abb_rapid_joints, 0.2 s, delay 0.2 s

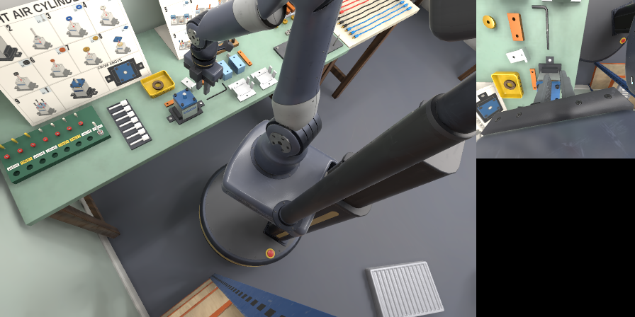R joints 9 20 114 1 45 85, 373 -49 916, 1 1 -100, -100 9 0, 20. Torso joints 490. Base. Camera 75 399 1608, 10 -40 -91, -85 -51 13
MoveAbsJ [9.2,20.3,114.5,0.6,45.0,85.5], vmax, fine, tool0;
g_MoveTo 20.0;
Set_torso [490.4];
Set_base [0.0,0.0,0.0];

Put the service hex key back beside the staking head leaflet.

MoveAbsJ [14.3,20.3,114.5,0.4,45.1,38.2], vmax, fine, tool0;
Set_base [-0.1,0.0,0.0];
